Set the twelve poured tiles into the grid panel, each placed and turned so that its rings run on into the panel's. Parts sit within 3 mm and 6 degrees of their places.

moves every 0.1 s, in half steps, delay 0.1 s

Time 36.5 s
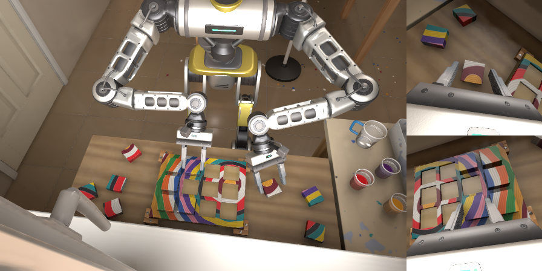C557 R487707348491575434401500513049e421668397 L551710332525573437407501464070e606651379

L500506500
R500504502
L500500500
R500504500500500500510 L500500500500500500460
R500504500500500500505 L500500500500500500460
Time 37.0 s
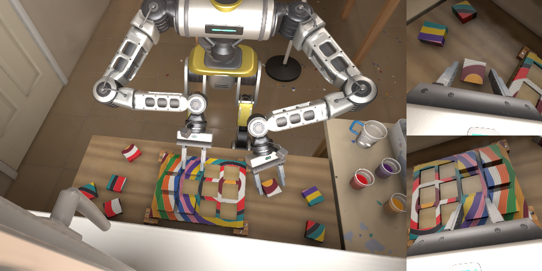C557 R487708348491574434401500513049e421668398 L551711332525573437407501464070e605652379

L500500500500500500460
L500500500500500502490
L500500500500500502490
R500500500 L500502500500500500490
hold
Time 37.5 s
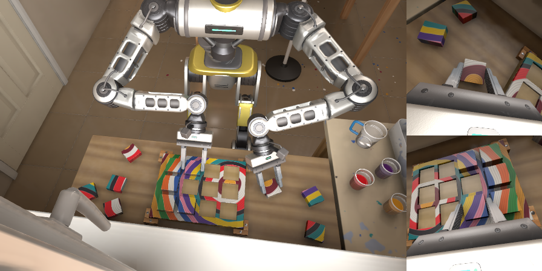C557 R487708348491574434401500513054e421669398 L551711332525573437407500464049e606651379

hold
hold
hold
R498480500 L489486498500504500500e497486495
R489460498 L472470496500512500500
R455458494500504500500 L449460493500520500500
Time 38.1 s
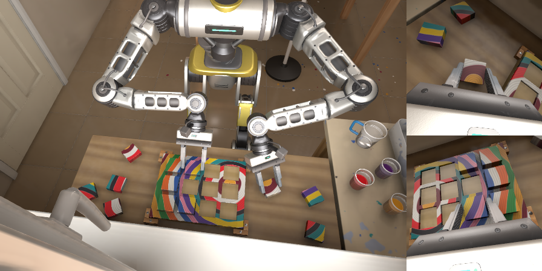C557 R486705348491574434401500513054e421668397 L549709331523573436406500466049e605650378

R421468487498506500516 L429462494500528500500
R404478483498506498500 L418466492500532500500
R400486484498506498500e427466558 L418474492500534500500
R400494484498506500500e436468560 L418482492500534500500
R398496484498506502500e443470562 L423488493498532502500
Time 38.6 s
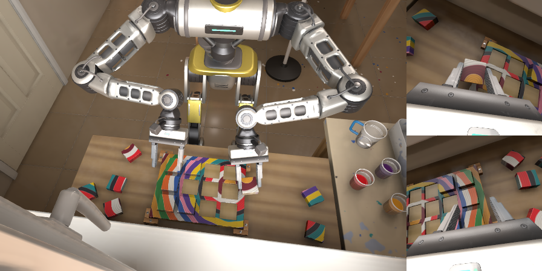C557 R463698344488573433402500518070e405660407 L529701329505573432400501494049e598646374

R398500484498506500500e451472563 L437500494500528502500
R400502484496506501500e459474561 L454510496500522500500
R400504484496506501500 L477514499
R402508485498506500500 L494514501
R417514488 L500512500
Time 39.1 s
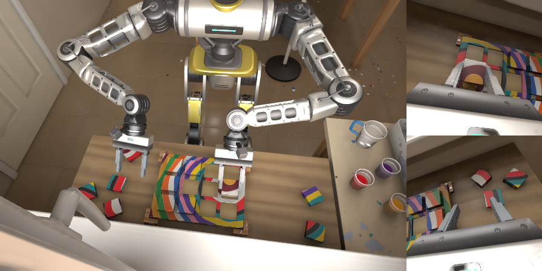C557 R435699340483572432403500524070e392653424 L516702328492573432401501513049e591646372

R438520490498504500500
R466520494 L500504500
R489514498
R500510500
hold
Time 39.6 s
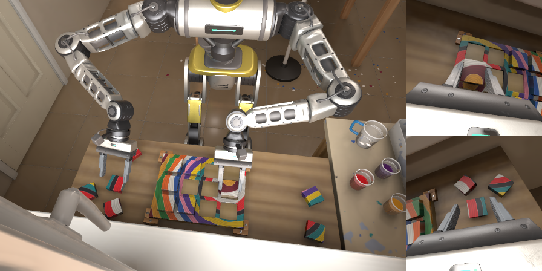C557 R424703338482571432403500526070e390651431 L516703328492573432401500512049e591647372

R500502500
hold
hold
R497514497 L502506500
R496526493502500500500 L504514501
R498530492 L504518501
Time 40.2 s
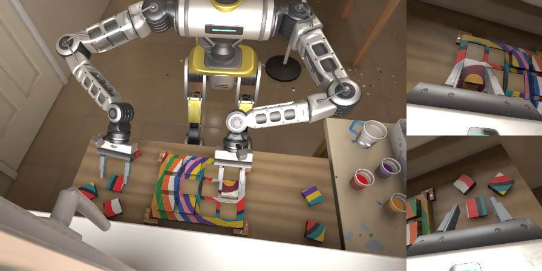C557 R424706338482571432403500526070e390652430 L517704328492573432401501512049e591648372

R499528494 L502516500500500502500
R500522498 L500512500e500500500
R500514500 L500508500
L500504500
hold
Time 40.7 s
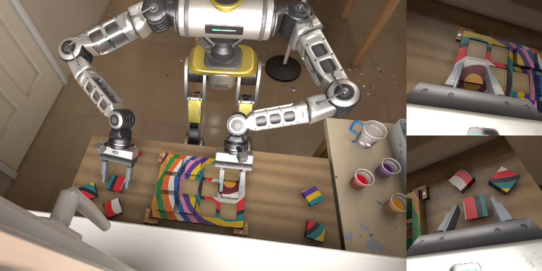C557 R424711337482571432403500526070e391655429 L517707328491573432401500512049e591649372

R500500500500500502460 L500504500502500500511
R500500500500500502460
R500500500500500500460
R500500500500500500490 L500500500
R500500500500500500490
R500500498500500500490
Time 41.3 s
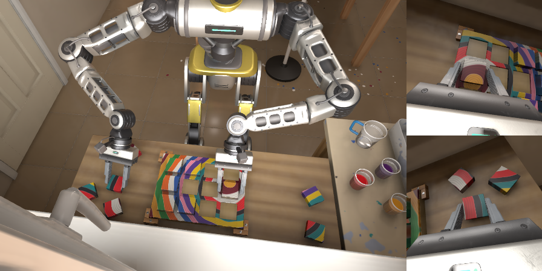C557 R424712337481572433403499526049e391655429 L517708328492574433401500512060e591649372

hold
R500500500
hold
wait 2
R510484498500496500500 L500480500
R525468492500492500500 L507462496498502500500
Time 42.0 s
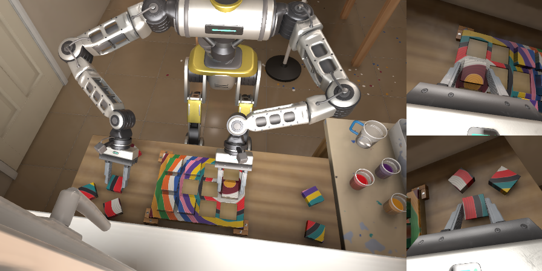C557 R424711337482572433403499526049e391655429 L517708328492574433401500512060e591649372

R544462486500480500500 L535460482498506500500
R561468480500468500500e504486481 L564470467498510500510
R571474480500462500500 L581478461498510500500
R573480479500462500500 L585488460498508500500
R573484479500462498500 L583492458498508500500e566482538
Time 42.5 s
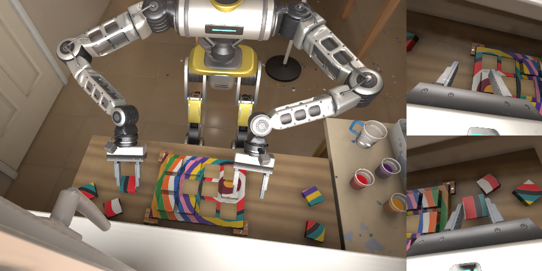C557 R439703332499572430400499500049e392652425 L532699321487573433402500519070e604643377

R573486479500462498500 L583496458498508500500e556482536
R574488481500462500500 L585498458498508500500e552484537
R574490481500462500500 L585500460498508500500e545490537
R576490481500462500500 L585500458498508500500
R574490481498462500500 L583502458498508500500
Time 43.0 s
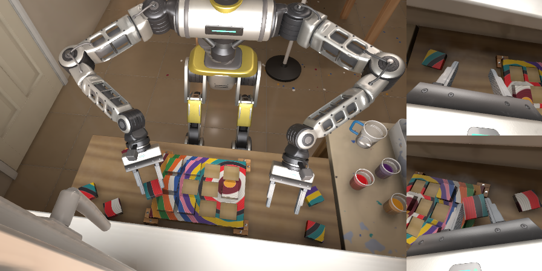C557 R459700326525572435406500465049e396652416 L555698310481571432404500527070e620639387

R574494481500462500500e527492459 L583506458498508500500
R574496481500464500500e534490453 L581508461498508500500
R574496481500464500500 L570514467500508500500
R572496483500462500500 L554518475500506500500
R570496484498462500500 L527518485
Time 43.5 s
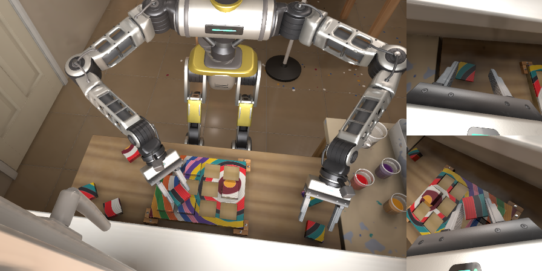C557 R480698321546572448425500434049e405651404 L576701300476571433406499534070e626638394

R572498483498462500500 L509516496
R570500484500462500500 L500510500
R569502486500462500500 L498506500
R567502487500462500500
R565504487498462500500
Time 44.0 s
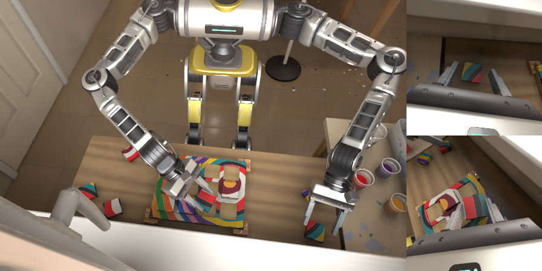C557 R500698317562572468453501412049e419654392 L578704299475570433406500534070e626639393

R563506488498462500500
R559508489500464502500
R549512489500470502500
R535516492498478500500
R518516496498488500500
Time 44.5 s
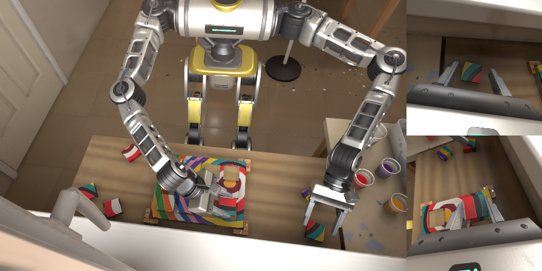C557 R515700314569572490484501401049e441656383 L578704299475570433406500534070e626639393

R504514499
R500510498
R500508498
hold
hold
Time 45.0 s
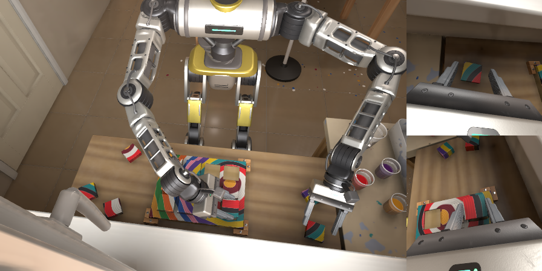C557 R517703314569572492488500401049e446657382 L578704299475570433406500534070e626639393

R498500500
hold
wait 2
R498502500
R494506501502502498500 L500502500
R496508501 L499512496
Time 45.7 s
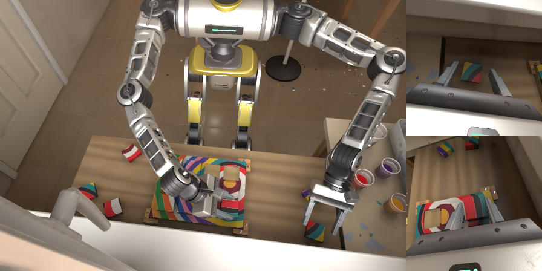C557 R516704314569572491487500401049e446657383 L578704299475570433406500534070e626639393

R498510500 L498524492498498498500
R500514500 L499530494
R500516500 L501528496500500500500
R500512500 L500520498
R500508500 L500512500
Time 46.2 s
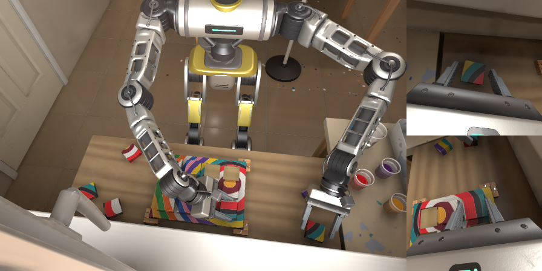C557 R516707314570571491487501401049e446659383 L578710297476570433406500534070e624642392

L500506500
hold
hold
R500502500500500500510 L500500500500500500460
R500502500500500500505 L500500500500500500460
